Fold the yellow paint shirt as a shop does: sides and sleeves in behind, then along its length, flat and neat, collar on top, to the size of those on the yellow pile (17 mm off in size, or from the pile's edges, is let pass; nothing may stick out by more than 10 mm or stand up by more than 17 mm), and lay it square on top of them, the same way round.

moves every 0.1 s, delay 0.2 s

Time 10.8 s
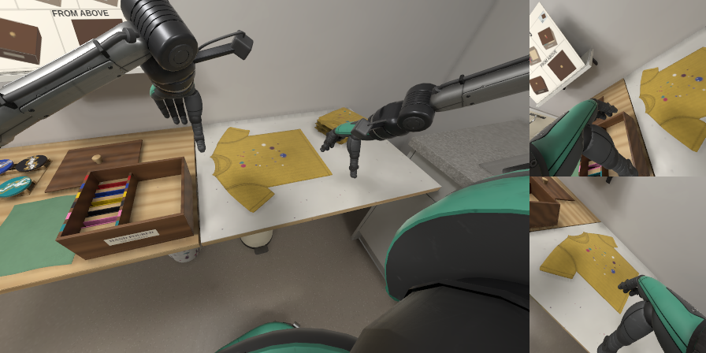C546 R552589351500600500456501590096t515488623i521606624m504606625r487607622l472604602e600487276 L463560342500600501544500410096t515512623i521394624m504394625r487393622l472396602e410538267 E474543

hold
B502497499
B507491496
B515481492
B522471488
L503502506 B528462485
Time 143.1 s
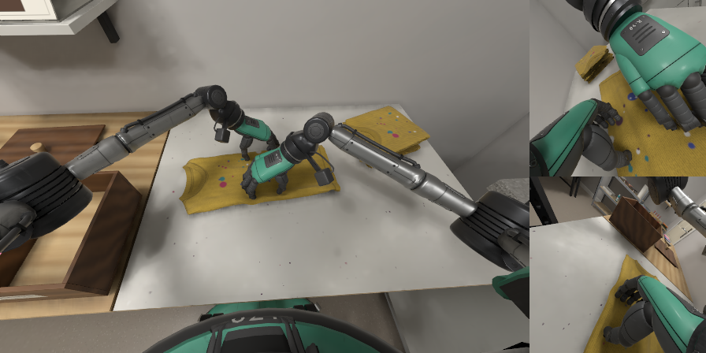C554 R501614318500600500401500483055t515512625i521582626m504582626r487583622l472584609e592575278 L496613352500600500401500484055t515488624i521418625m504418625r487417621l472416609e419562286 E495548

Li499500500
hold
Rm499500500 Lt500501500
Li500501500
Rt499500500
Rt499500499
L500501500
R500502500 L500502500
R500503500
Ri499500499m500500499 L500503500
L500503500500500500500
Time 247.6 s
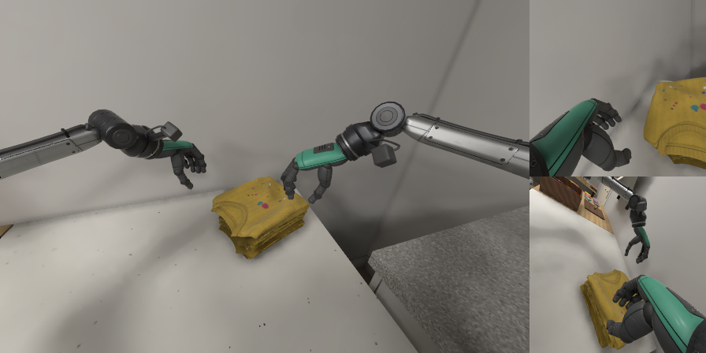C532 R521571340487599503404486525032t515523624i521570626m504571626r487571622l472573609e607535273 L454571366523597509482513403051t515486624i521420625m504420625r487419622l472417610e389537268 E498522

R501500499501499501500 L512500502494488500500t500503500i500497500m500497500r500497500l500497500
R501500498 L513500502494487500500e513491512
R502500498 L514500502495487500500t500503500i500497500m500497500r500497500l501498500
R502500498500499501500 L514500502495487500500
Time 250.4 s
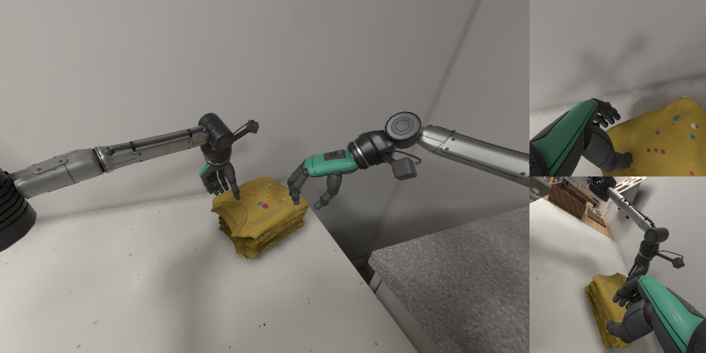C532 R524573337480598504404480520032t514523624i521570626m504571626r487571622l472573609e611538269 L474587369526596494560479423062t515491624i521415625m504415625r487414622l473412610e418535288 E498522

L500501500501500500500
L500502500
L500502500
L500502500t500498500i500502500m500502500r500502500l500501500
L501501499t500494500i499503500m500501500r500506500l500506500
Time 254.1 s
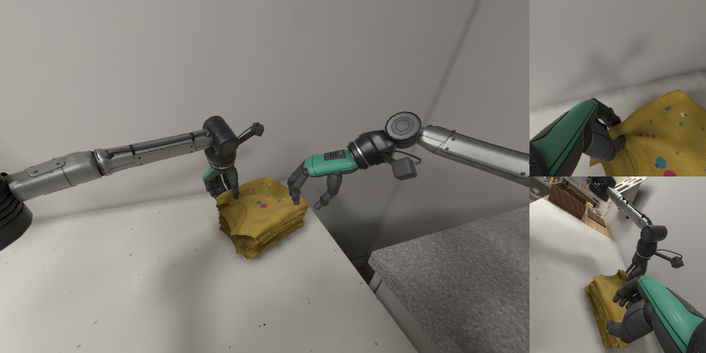C532 R524573337480598504404480520032t515523624i521570626m504571626r487571622l472573609e611538269 L478587365526596495560479423009t516462622i521440624m504436624r487439622l472438609e418535288 E498522

Lt500496499l500501500
Lr501502500
L500499500499500500500
L500499500498500500500t500495499i500503500m500502500l500501500
L500498500497500498500
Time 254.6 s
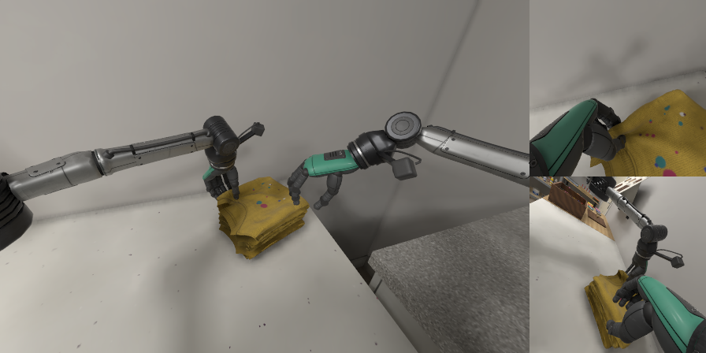C532 R524573337480598504404480520032t515523624i521570626m504571626r487571622l472573609e611538269 L478587365526596495560479423008t516462622i521440624m504438625r488441622l472439609e418535288 E498522

L500498499496500497500i500504499r500502499
L499498500495500496500t500494498i500505499m500502499r500503499l500502500
L500498500493500496500t500495498
L500497500492500495500i500504499
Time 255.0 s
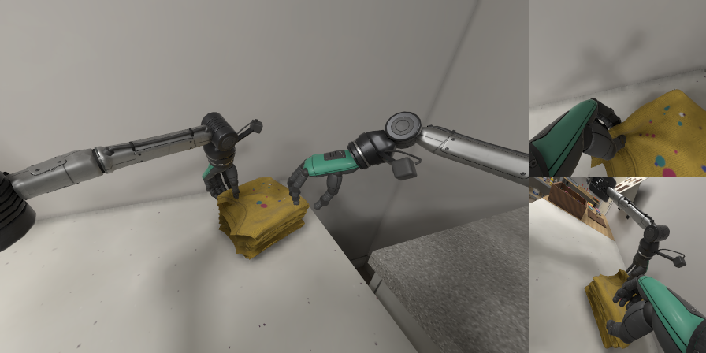C532 R524573337480598504404480520032t515523624i521570626m504571626r487571622l472573609e611538269 L478586365530595489559473424007t516462623i521441625m504439625r488442622l472441609e418536289 E498522

L501497500492500495500t500496499
L500498500492500494500t500497499i500503499m500501500
L500498501492500494500
L499498501492501494500t500497499i499502499
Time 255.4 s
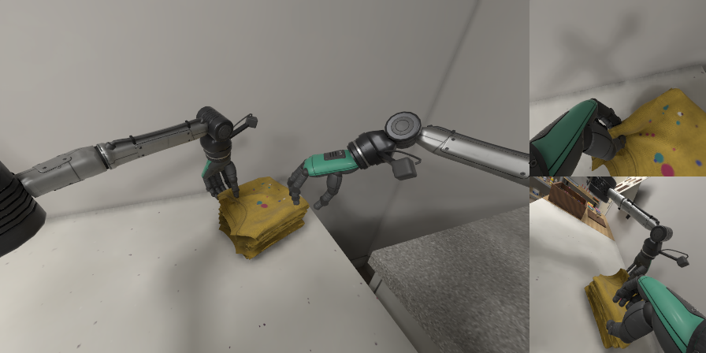C532 R524573337480598504404480520032t514523624i521570626m504571626r487571622l472573609e611538269 L478585365537591479557460428007t516462623i521441625m504439624r488443621l472442609e421537289 E498522

L500498500492501495500i499502500
L500500500493500496500
L500500500495500497500t500498500i500502500
L500500500497500498500r500501500
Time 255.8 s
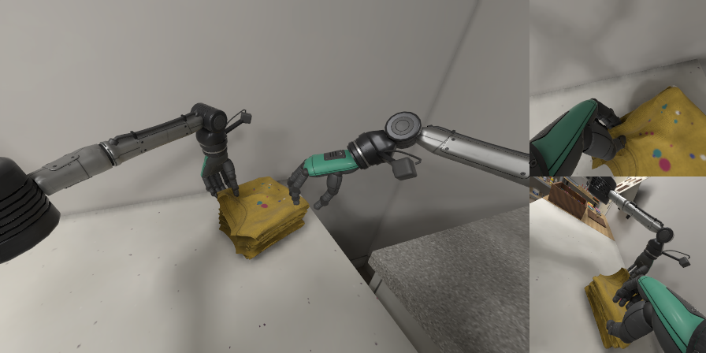C532 R524573337480598504404480520032t515523624i521570626m504571626r487571622l472573609e611538269 L478585364543584468553447433007t516463623i521441625m504440625r488443621l472442609e424538290 E498522

L500499500498500498500t500499500i500501499
Li500501500r500502500l501501500
Lt499500500
hold
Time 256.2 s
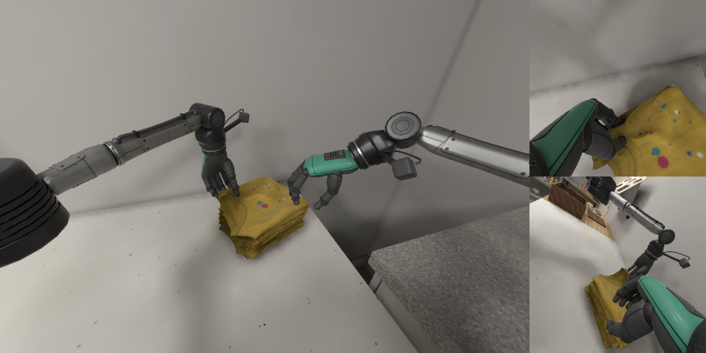C532 R524573337480598504404480520032t515523624i521570626m504571626r487571622l472573609e611538269 L478585364545582465551444435008t516463624i521441625m504440625r488444622l472442609e425538291 E498522

Li500501500m500500501
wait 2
L499500499499500500500r500501500l500501500
L499500500
L499500501498500499500
L499500502497501498500
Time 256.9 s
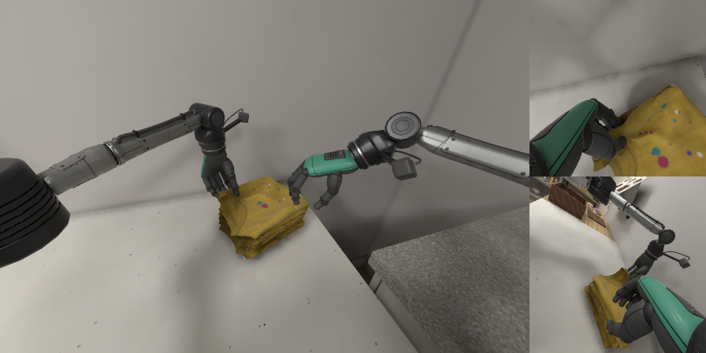C532 R524573337480598504404480520032t515523624i521570626m504571626r487571622l472573609e611538269 L478585364545582465552444435009t515464624i521441626m504440626r488445622l473444609e426538291 E498522

L498501502496501497500
L497501503495500497500
L497502504495500497500
L498502504495501497500
